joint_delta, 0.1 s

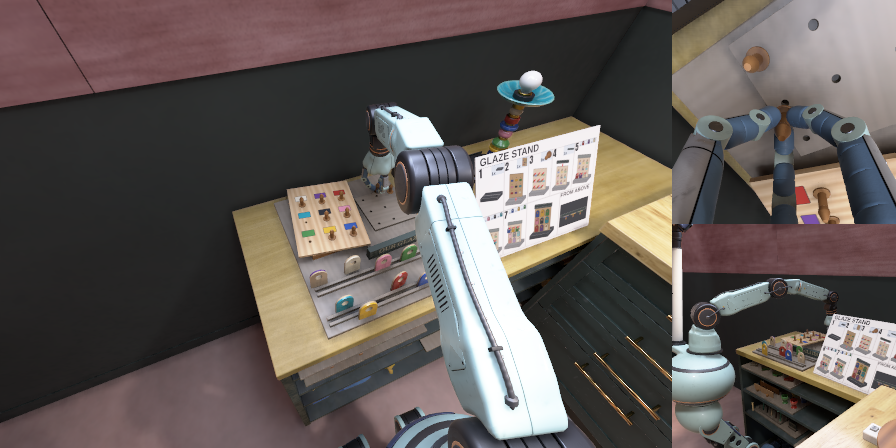R joints 17 62 40 -2 66 -136, 659 -220 61, 5 -9 -99, -51 86 -10, 8, tips 0 -12 146, 10 6 147, -10 6 146. Torso joints 270. Base. Camera 45 180 697, 61 -25 -75, -38 -92 0

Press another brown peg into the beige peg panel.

R488477505498518502492t500504498i494497497m504498498 B500500500
